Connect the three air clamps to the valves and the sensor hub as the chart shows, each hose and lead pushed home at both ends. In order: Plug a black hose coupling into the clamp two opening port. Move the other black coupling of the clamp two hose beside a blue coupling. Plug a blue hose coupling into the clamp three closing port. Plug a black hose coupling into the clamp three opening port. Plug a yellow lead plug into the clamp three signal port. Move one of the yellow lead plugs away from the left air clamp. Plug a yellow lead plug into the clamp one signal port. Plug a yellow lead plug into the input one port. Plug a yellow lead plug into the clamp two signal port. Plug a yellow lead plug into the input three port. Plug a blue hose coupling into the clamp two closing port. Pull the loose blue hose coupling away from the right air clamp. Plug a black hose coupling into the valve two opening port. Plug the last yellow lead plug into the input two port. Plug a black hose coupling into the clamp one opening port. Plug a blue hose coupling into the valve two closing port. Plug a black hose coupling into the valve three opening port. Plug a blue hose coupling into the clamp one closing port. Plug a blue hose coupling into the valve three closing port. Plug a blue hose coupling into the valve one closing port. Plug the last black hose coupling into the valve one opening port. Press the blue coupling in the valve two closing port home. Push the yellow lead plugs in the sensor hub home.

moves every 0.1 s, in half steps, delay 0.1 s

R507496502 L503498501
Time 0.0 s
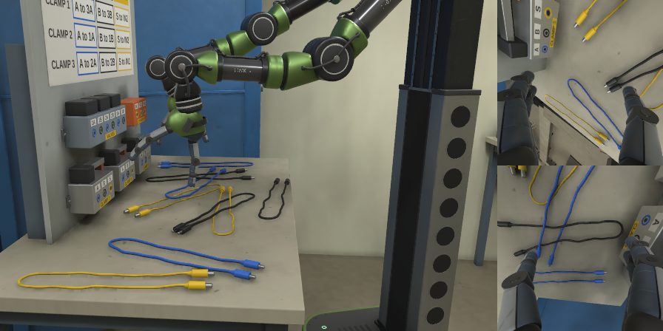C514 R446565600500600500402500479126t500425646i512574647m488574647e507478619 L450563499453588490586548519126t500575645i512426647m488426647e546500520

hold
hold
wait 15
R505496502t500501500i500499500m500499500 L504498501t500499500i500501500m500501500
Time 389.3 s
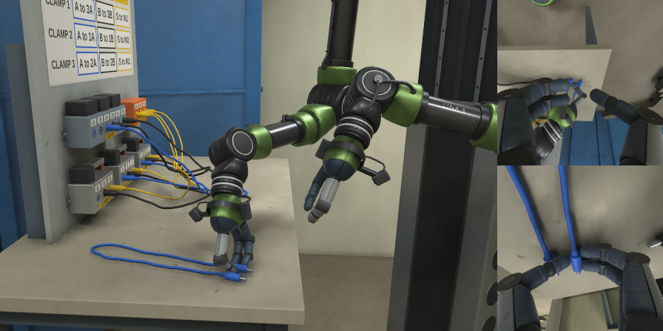C514 R495599445518598493536500593012t500479629i512508630m488507631e552528525 L527566430462592507483500402026t500522630i512479630m488479630e637526434

Rt500504499i500499500m500498498
Rt500509496i500497498m500495496
Rt500513493i500495496m500491495
Rt500511494i500494496
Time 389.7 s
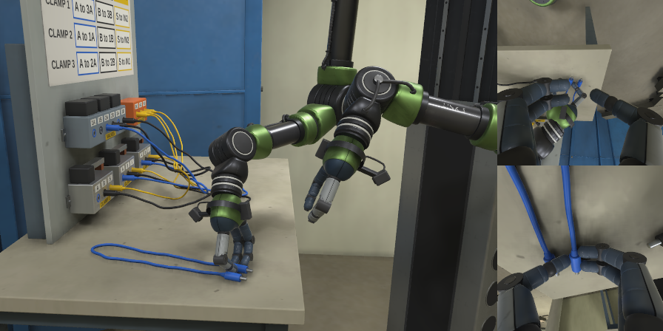C514 R495599445518598493536500593008t500481628i512506629m488506630e552528525 L527566430462592507483500402026t500522630i512479630m488479630e637526434

Ri500493497
Rm500491495
hold
hold
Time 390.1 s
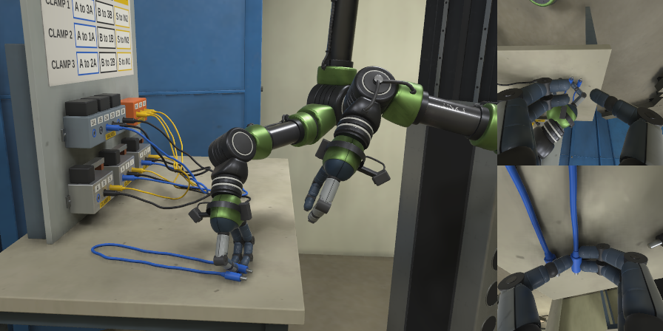C514 R495599445518598493536500593007t500482627i512506629m488506630e552528525 L527566430462592507483500402026t500522630i512479630m488479630e637526434

R501498502
R501490502501498502500
R500470506505492507500
R498448513508484516500t500508497m500492496
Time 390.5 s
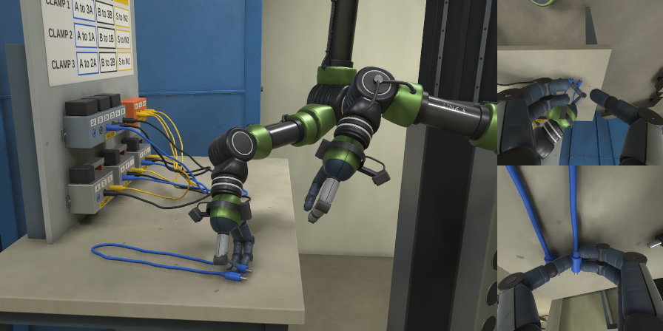C514 R495599445518598493535500594007t500483627i512506630m488506630e552528525 L527566430462592507483500402026t500522630i512479630m488479630e637526434

R496426523516470526500t500506498i500495497m500493496
R495416532521458535500
R490420538528446541500t500507497i500494496m500492495
R488432543532440541500t500509496i500493496m500491495
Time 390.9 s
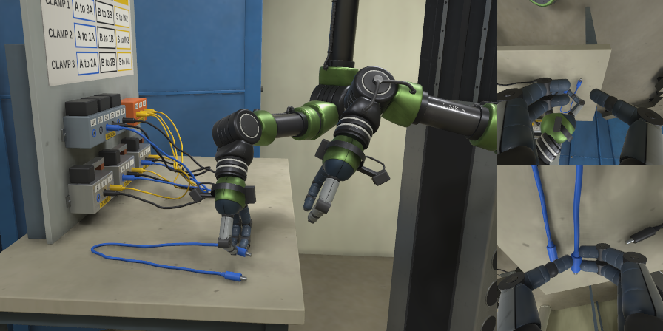C514 R494587449504600504519496598007t500482627i512506630m488506631e555528528 L527566430462592507483500402026t500522630i512479630m488479630e637526434

R487452545536434540500t500510495i500492495m500490494
R486468548537432538500
R486480548538430535500
R484484550538430535500t500506498i500494497m500492496
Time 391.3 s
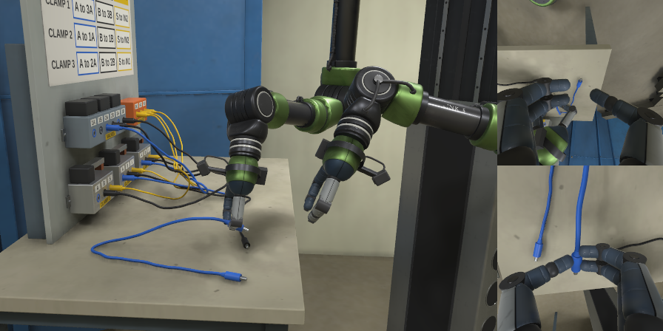C514 R491580457476595519486477596006t500483627i512506630m488506631e557528530 L527566430462592507483500402026t500522630i512479630m488479630e637526434

R484486550538430535500
R485486552538430535500
R484486550538428535500
R484488550538428535500
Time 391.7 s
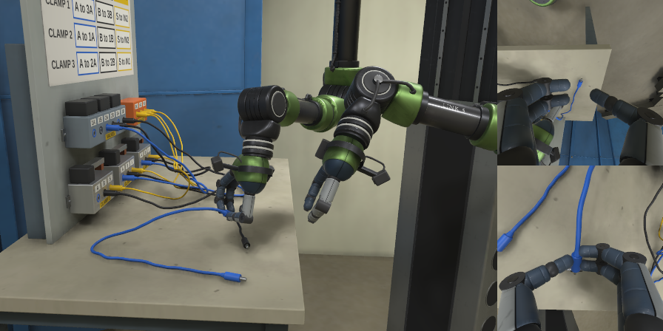C514 R487577465450583523458453577006t500483627i512506631m488506631e560528535 L527566430462592507483500402026t500522630i512479630m488479630e637526434

R482488551538428533500
R481488552539430531500
R475488549539428524500
R470490545540428515500
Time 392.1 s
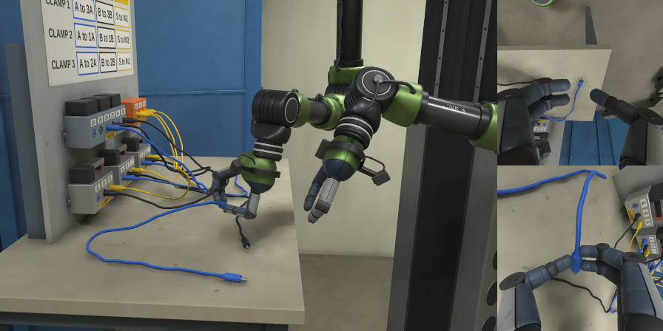C514 R483575473428568514443430544006t500483627i512506631m488506631e566526543 L527566430462592507483500402026t500522630i512479630m488479630e637526434

R464490541541428506500
R456492537544428497500
R453494534546428492500
R448494534547428489500t500507497i500493496m500492495
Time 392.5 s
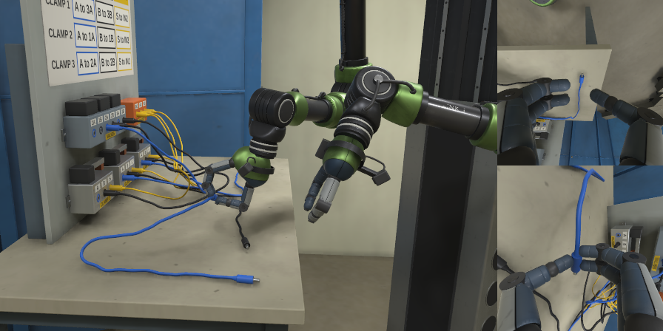C514 R477573479423564498436423501006t500483627i512506631m488506631e569526542 L527566430462592507483500402026t500522630i512479630m488479630e637526434

R448494532546426487500t500509496i500492495m500491495
R448494532548428487500t500510495i500491494m500490494
R448492532548428487500
R448492532548428487500t500510495m500489493
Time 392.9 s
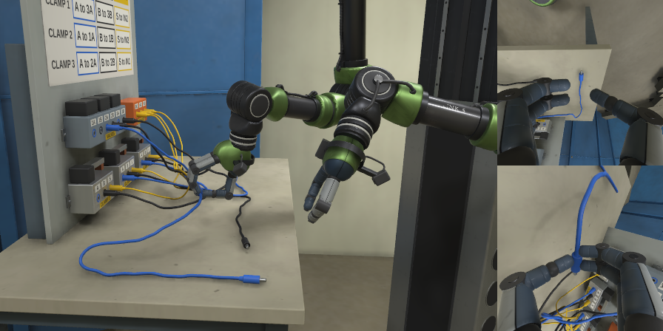C514 R468573484431571486440433456006t500483627i512506631m488506631e564527535 L527566430462592507483500402026t500522630i512479630m488479630e637526434

R448492532548428487500
R448492532548428487500
R447482530546430487500
R449470529544434486500
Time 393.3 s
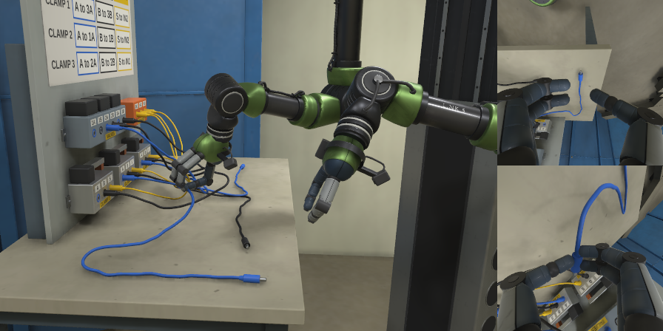C514 R460572489444580480462454420005t500484627i512506631m488506631e557528530 L527566430462592507483500402026t500522630i512479630m488479630e637526434

R449446525541442485500
R451428522538448482500
R440428517535456479500
R430446517534462477500
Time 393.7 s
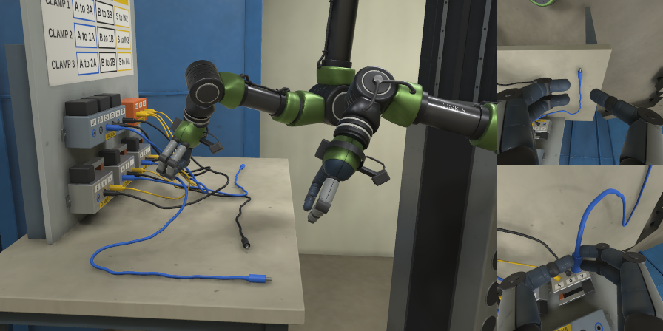C514 R451563493458589483489476404005t500484627i512506631m488506631e546527524 L527566430462592507483500402026t500522630i512479630m488479630e637526434

R416492514532468476500t500508497i500492495m500490495
R409536514530472476500t500506498i500493496m500492495
R411578513522478479500
R421598512517482483500t500508496i500492495m500491494
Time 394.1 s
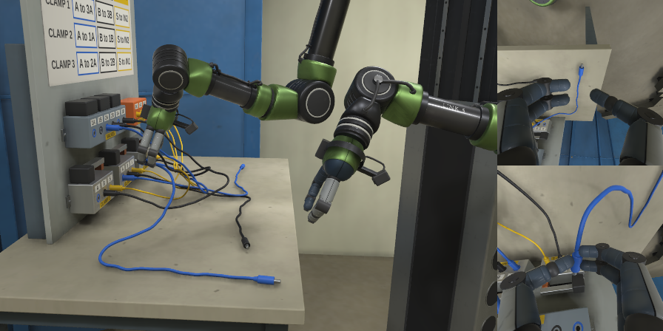C514 R438563495473596493505494400006t500483627i512506631m488506632e529523517 L527566430462592507483500402026t500522630i512479630m488479630e637526434

R435600509511488490500t500509495i500491494m500490493
R451588505t500510495i500490494m500489493
R465566502
R475546503
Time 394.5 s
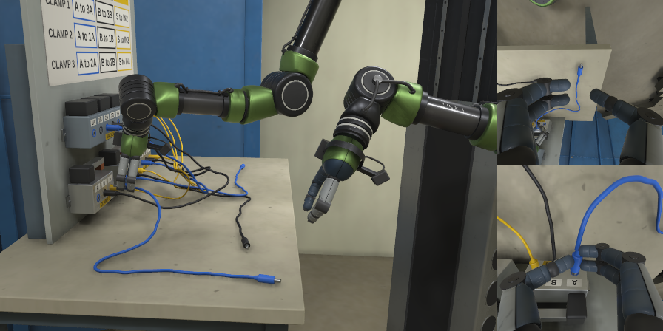C514 R427579497481598498512500401004t500484627i512506631m488506632e519519514 L527566430462592507483500402026t500522630i512479630m488479630e637526434

R483526500i500491494
R489514500
R496506499500500500500t500508496i500492494m500489493
Rt500506498i500494496m500491495
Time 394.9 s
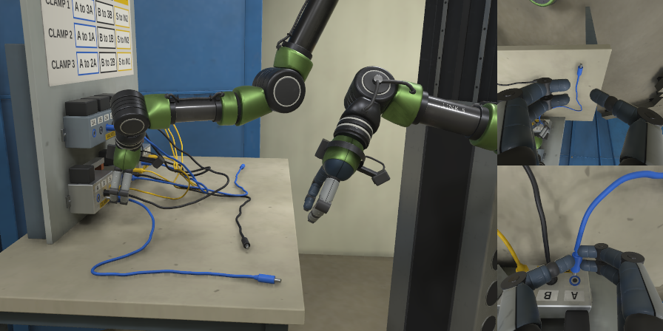C514 R424584497480598498511500401004t500485627i512505631m488506632e516518513 L527566430462592507483500402026t500522630i512479630m488479630e637526434

hold
hold
Rt500507497i500492495m500490494
Ri500493495m500491494
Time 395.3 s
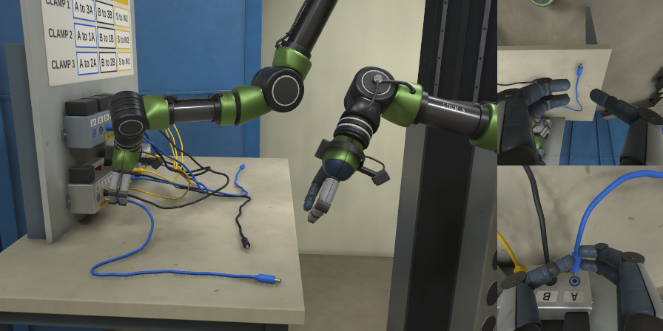C514 R424584497480598498512500401004t500484627i512505631m488506632e516518513 L527566430462592507483500402026t500522630i512479630m488479630e637526434

Rt500506497
hold
hold
R498494501501496497500t500507497m500490494
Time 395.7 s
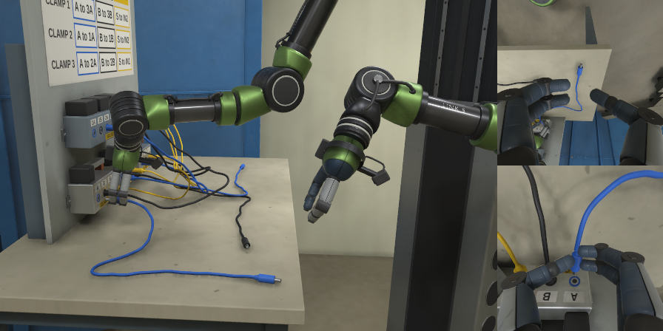C514 R424584497480598498512500401004t500484627i512505631m488506632e516518513 L527566430462592507483500402026t500522630i512479630m488479630e637526434

R496488501502492493500
R492484503501488491500t500506498m500491494
R491484503502488489500
R489490504501490491500
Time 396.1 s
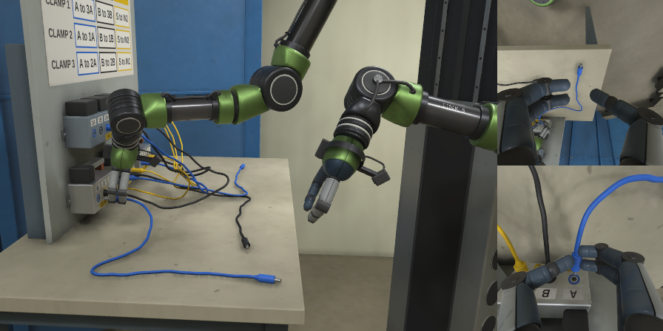C514 R423583497484599498516500401004t500484627i512505631m488506632e514517513 L527566430462592507483500402026t500522630i512479630m488479630e637526434

R488496502t500507497m500490494
R488502502m500491494
R490502502
R488500502
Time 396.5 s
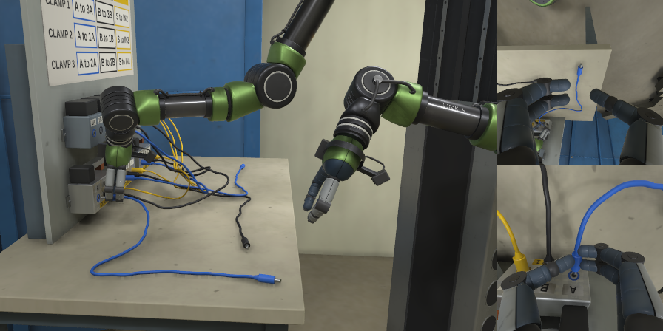C514 R421582498487599498519500402004t500484627i512505631m488506632e511515512 L527566430462592507483500402026t500522630i512479630m488479630e637526434

R490498502
R492496501m500490494
R494496500m500491494
R496496499m500490494
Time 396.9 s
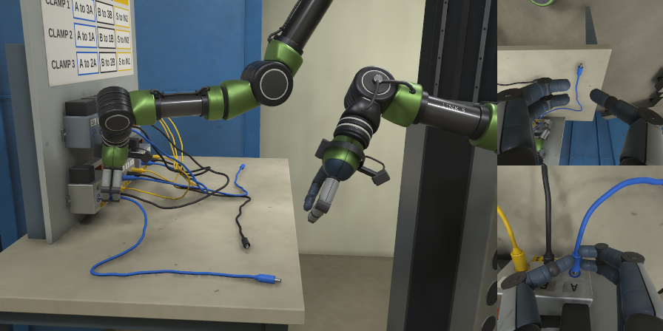C514 R419582498488599498519500402004t500484627i512505631m488506632e509514512 L527566430462592507483500402026t500522630i512479630m488479630e637526434

Rt500508496i500492494m500489493
Rt500509496i500491494
Rt500510495m500488492
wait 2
R494496500t500513492i500488491m500485489
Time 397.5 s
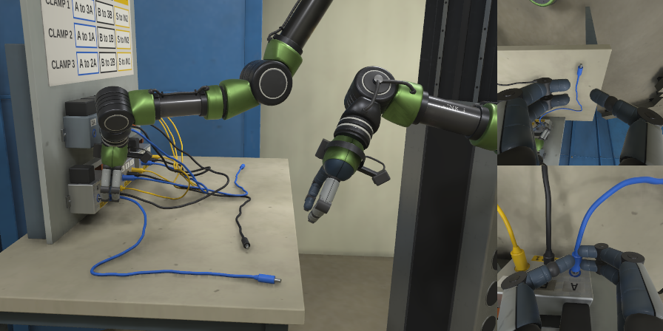C514 R419582498488599498519500402004t500485627i512505631m488506632e509514512 L527566430462592507483500402026t500522630i512479630m488479630e637526434

R489496500t500514492i500487491m500484489
R481496501
R475494501t500514492
R473494501
R472494500
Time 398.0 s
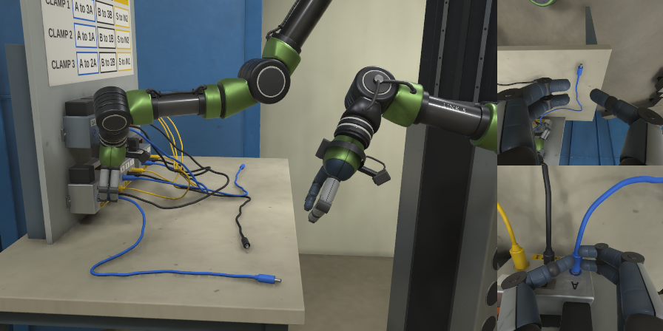C514 R418583498488599498519500402004t500485627i512505631m488506633e507512511 L527566430462592507483500402026t500522630i512479630m488479630e637526434

R472494500
R481494501
hold
hold
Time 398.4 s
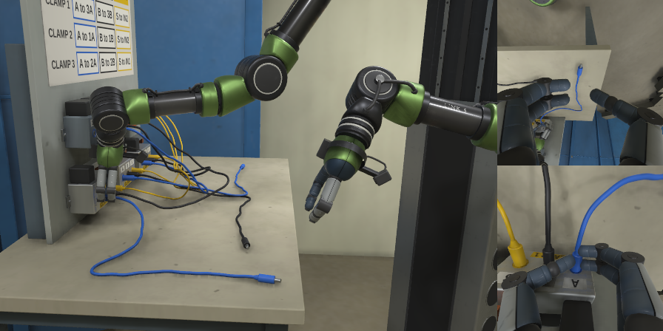C514 R416583498488599498519500402004t500485627i512506632m488506633e505511511 L528566430462592507483500402026t500522630i512479630m488479630e637526434

R487494500
R496494499
R502494499
R508494499
hold
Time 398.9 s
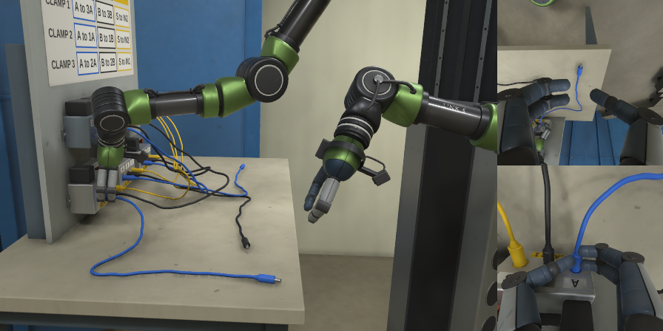C514 R416583498487599498519500402004t500485627i512505632m488506633e507512511 L527566430462592507483500402026t500522630i512479630m488479630e636526434

hold
hold
hold
R506496500t500513493i500489492m500486490
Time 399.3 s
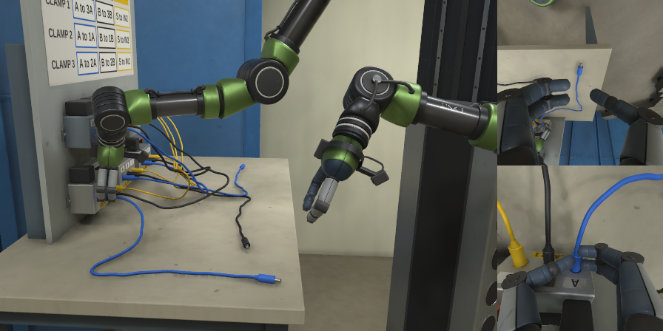C514 R417582498487599498519500402004t500485627i512505631m488506633e508513511 L527566430462592507483500402026t500522630i512479630m488479630e637526434

Rt500506497i500499496m500497494
Rt500498501i500510498m500508497 L505500502
Rt500495502i500513499m500513498
Rt500494503i500513499m500513499 L506500504
Rt500496502i500508500m500508500
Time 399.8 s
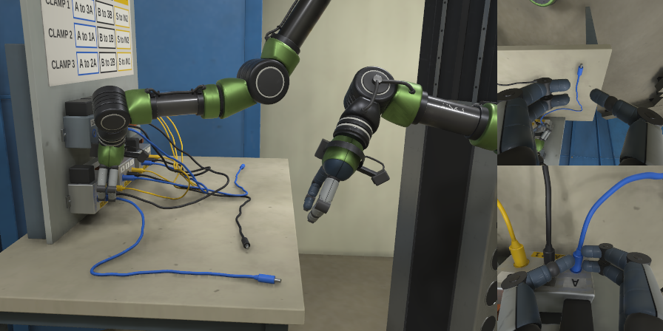C514 R417582498487599498519500402015t500482628i512514630m488514630e508513511 L527566430462592507483500402026t500522630i512479630m488479630e637525434

R504494501i500503501
R508490499m500500501
R518478498499502503500
R527470492497504503500
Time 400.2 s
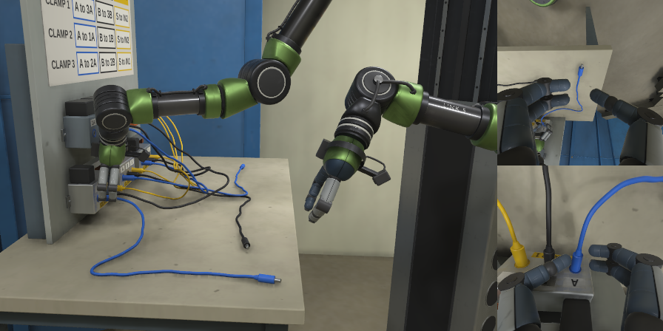C514 R418581498487599498519500402022t500480630i512519631m488519630e509514512 L527566431462592507483500402026t500522630i512479630m488479630e637525434

R536466483491510510500
R540470470483518519500t500498500i500502500m500502500
R539478456472530529500
R535488445462540535500
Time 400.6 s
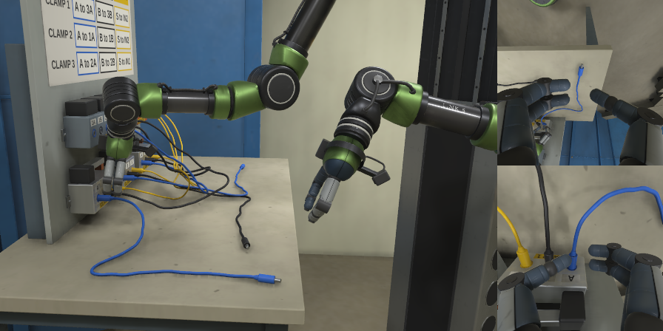C514 R423576495480598493513496401024t500479630i512520631m488519631e518519514 L527566431462592507483500402026t500522630i512479630m488479630e637525434

R532496437455548540500
R530500436449552540500
R532500435448556538500
R532500437447558534500
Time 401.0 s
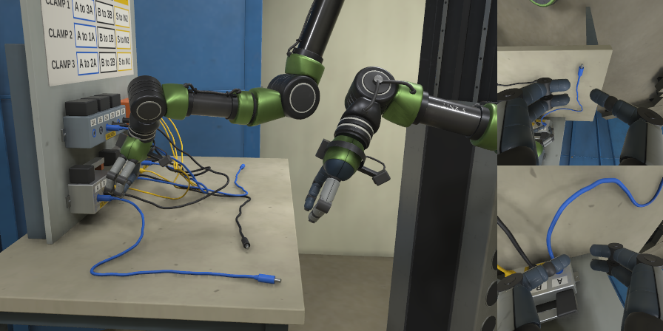C514 R427576484456587478490471405026t500478630i512521631m488521631e530523517 L527566431462592507483500402026t500522630i512479630m488479630e637526434

R536498440445560531500
R537498444444562527500
R541498449444564522500
R542500453445564518500
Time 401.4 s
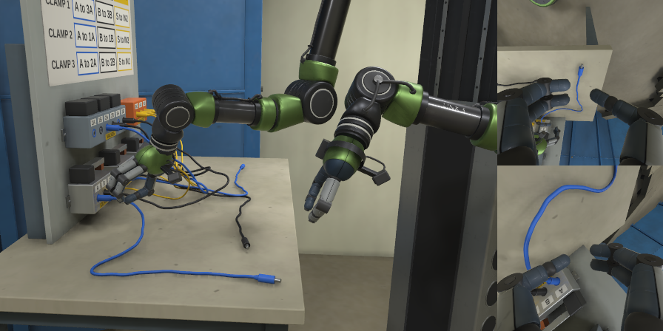C514 R432575474433570474468441425026t500478630i512521631m488521631e540526519 L527566431462592507483500402026t500522630i512479630m488479630e637526434

R546500456443566514500
R547502459444566510500
R550502463444568505500
R553504464445568501500
